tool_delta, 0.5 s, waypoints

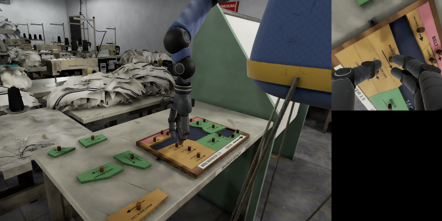R 69 358 718, 0 100 0, -28 0 96, 20, tips 0 -22 177, 15 21 178, -15 20 178. Base. Camera 427, 2 33 94, 100 -5 0

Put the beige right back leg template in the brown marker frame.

R615347486500499472501t500500500i500500500m500500500 B500500500
